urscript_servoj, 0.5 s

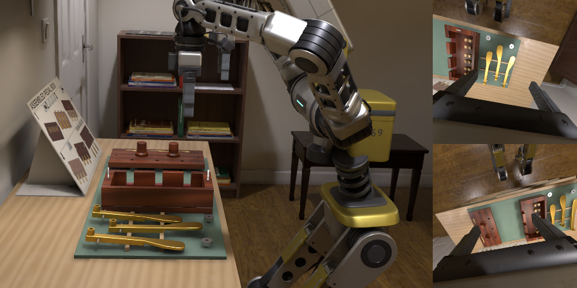R joints 147 39 -105 107 -42 98 -113, 312 -138 353, 0 0 -100, 0 100 0, 110. L joints 147 40 -126 89 130 -98 38, 420 240 340, 0 0 -100, 0 100 0, 110. Torso joints 348. Base. Camera 458 1461 614, -8 -96 -28, -100 7 5
servoj([2.5700, 0.6727, -1.8375, 1.8756, -0.7292, 1.7169, -1.9792]) # right
rq_move(0) # right
servoj([2.5743, 0.7033, -2.1949, 1.5529, 2.2753, -1.7122, 0.6599]) # left
rq_move(0) # left
set_torso([0.348])
set_base([0.000, 0.000, 0.0000])

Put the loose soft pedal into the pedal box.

servoj([2.5693, 0.6705, -1.8377, 1.8740, -0.7297, 1.7171, -1.9793]) # right
servoj([2.5753, 0.7056, -2.1951, 1.5548, 2.2742, -1.7111, 0.6598]) # left
set_base([0.000, 0.000, -0.2371])
